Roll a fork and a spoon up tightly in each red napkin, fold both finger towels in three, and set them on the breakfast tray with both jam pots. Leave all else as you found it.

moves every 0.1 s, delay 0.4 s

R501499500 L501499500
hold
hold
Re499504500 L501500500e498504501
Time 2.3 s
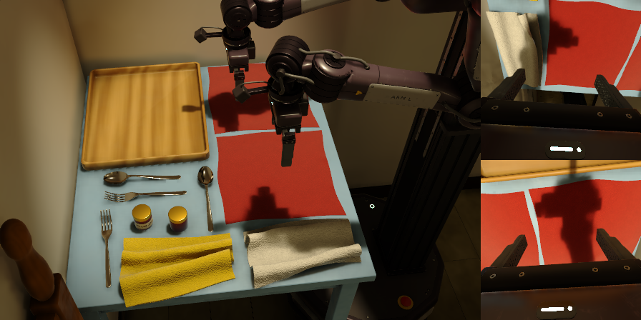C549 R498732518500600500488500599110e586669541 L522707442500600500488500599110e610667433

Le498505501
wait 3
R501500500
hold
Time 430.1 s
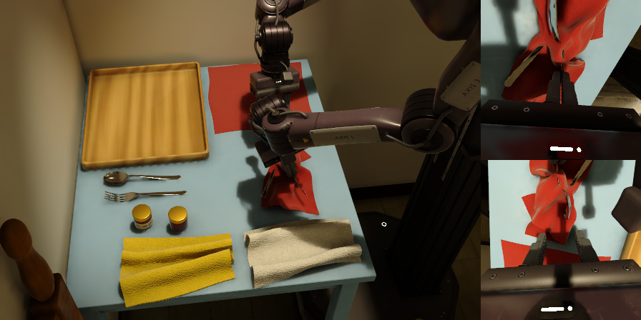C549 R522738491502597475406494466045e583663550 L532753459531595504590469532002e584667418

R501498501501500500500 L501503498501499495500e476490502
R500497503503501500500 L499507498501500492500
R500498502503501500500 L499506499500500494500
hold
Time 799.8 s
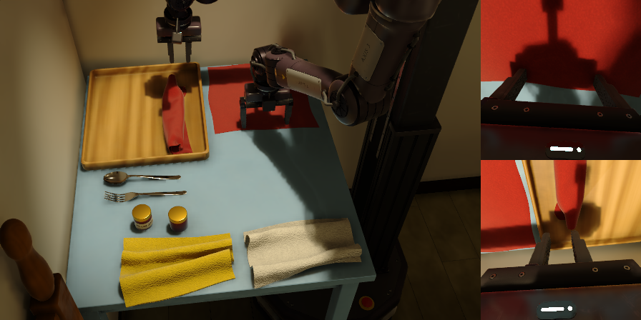C549 R460730540494599510401495487032e552669549 L518760509500600500599500512106e556669435

L508501479
L507501479
L507501479
L507501479
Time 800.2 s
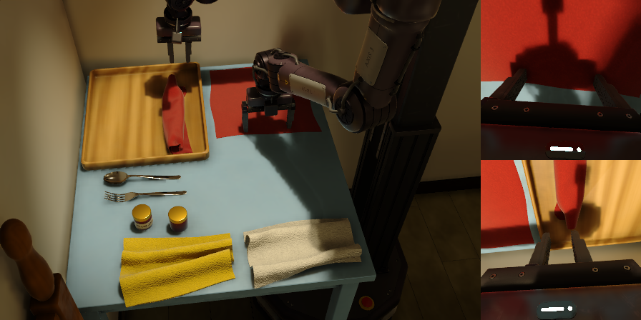C549 R460730540494599510401495487032e552669549 L519760504500600501599500512106e558669430

L507501479
L507501479
L507501480
L506501484
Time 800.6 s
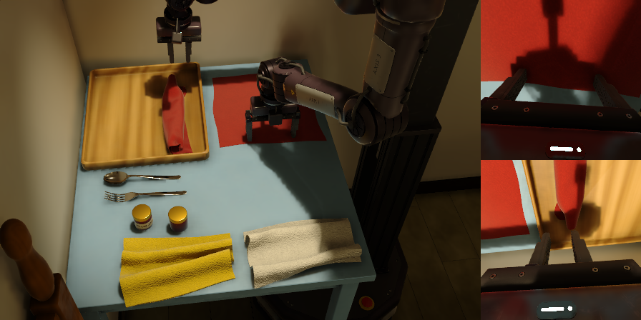C549 R460730540494599510401495487032e552669549 L522760495500600501599500512106e562669423

L504501488
L503501492
hold
hold
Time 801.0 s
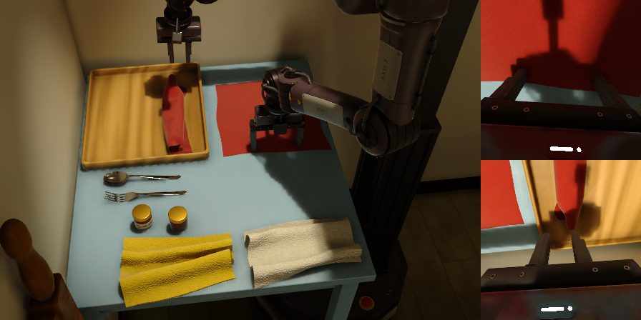C549 R460730540494599510401495487032e552669549 L524760487500600501599500512106e566668416

hold
L503501494
L505501488
L506501482
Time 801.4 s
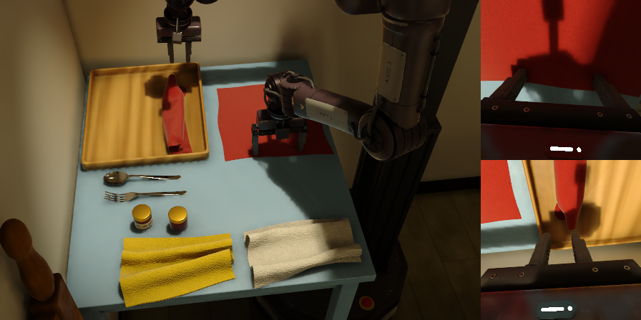C549 R460730540494599510401495487032e552669549 L525760484500600501599500512106e567668413

L508501478
L508501475
L509501475
L509501475
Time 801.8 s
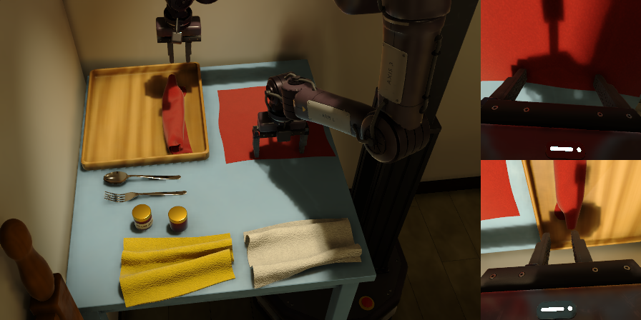C549 R460730540494599510401495487032e552669549 L526760482500600500599500512106e568668411

L509501475
L510502475
L510502475
L510502474
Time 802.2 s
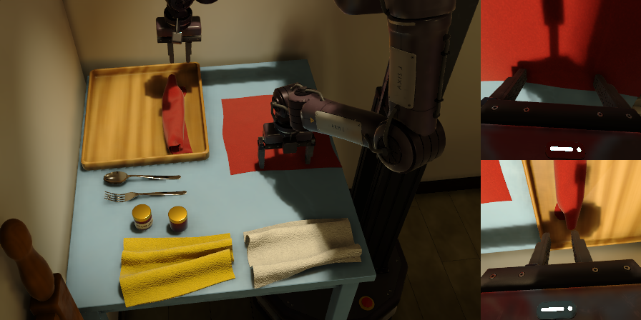C549 R460730540494599510401495487032e552669549 L529760472500600501599500512106e572665404

L510502475
L510502475
L510502475
L511502475
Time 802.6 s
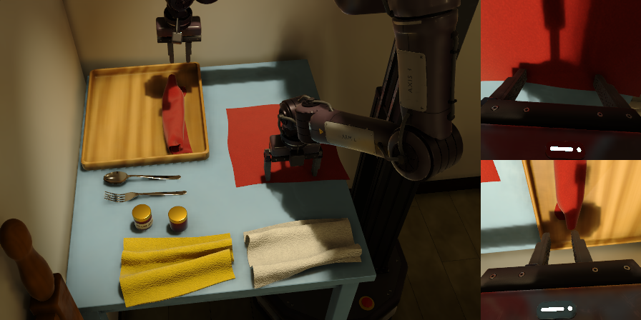C549 R460730540494599510401495487032e552669549 L532760462500600501599500512106e576662397

L511502475
L511502476
L511502477
L509502481
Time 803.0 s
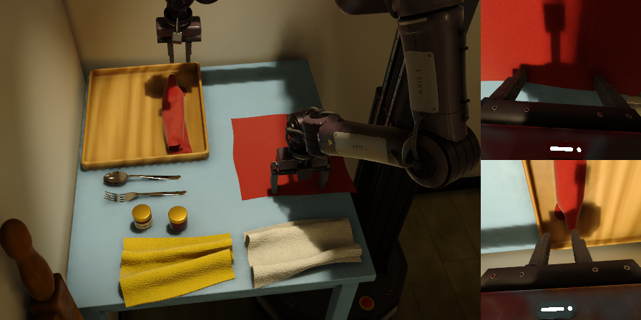C549 R460730539494599510401495487032e552669549 L536760453500600501599500512106e579657390

L507502485
hold
L503502496
hold
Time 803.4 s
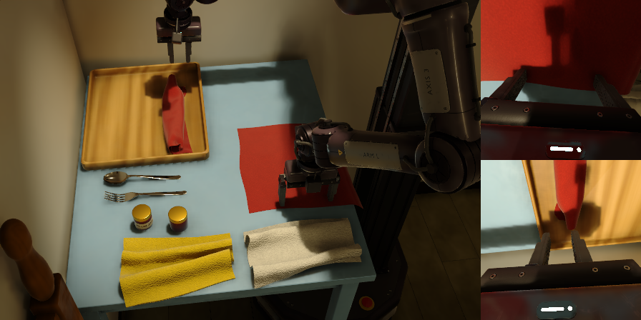C549 R460730539494599510401495487032e552669549 L540760444500600501599500512106e582652383

hold
L501500498
L501492498
L500483499500500500497
L496477501500499500497
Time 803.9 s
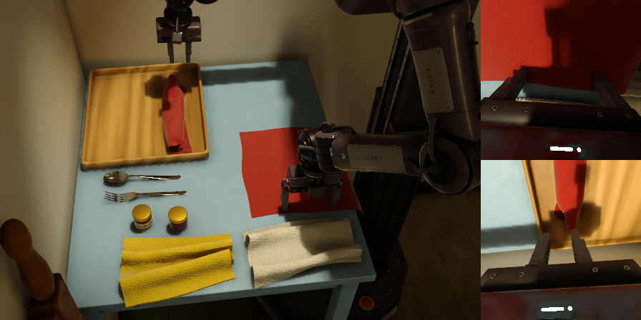C549 R460730539494599510401495487032e552669549 L541760440500600501599500512106e582650381

L493475502499498500500
L488476504499495500500
L482478505500491500497
L477481506500487500500
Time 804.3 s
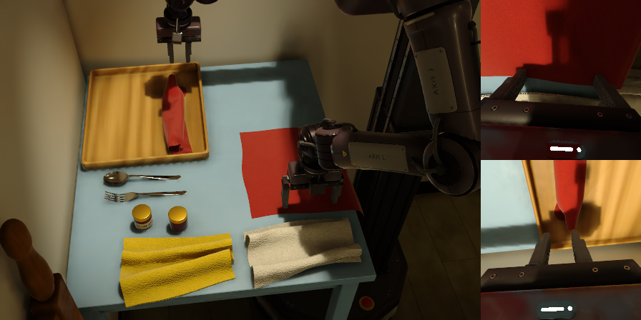C549 R460730539494599510401495487032e552669549 L541756440500600501599500512106e583649380

L473483506500484500497
L471485506500482500500
L470487506500482500497
L471491506500482500500
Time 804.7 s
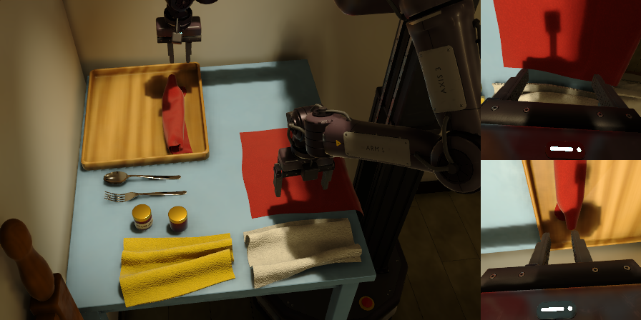C549 R460730539494599510401495487032e552669549 L534745441500600500598500522100e586649381

L472494505500482500497
L473497505499484500500
L475499504499485500497
L475499503500485501500
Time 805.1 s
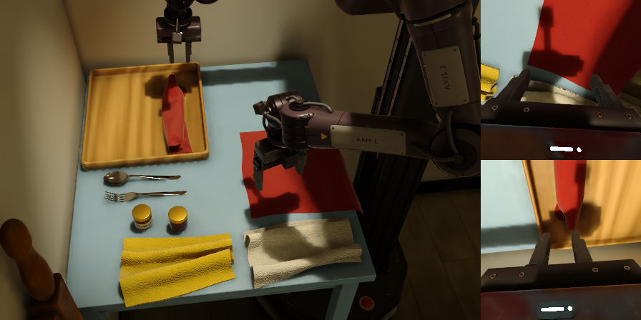C549 R460730539494599510401495487032e552669549 L521739444500600501588500547094e590657396

L476499503500485501497
L477499504500486501500
L477499504500486501497
L477499503500485501500
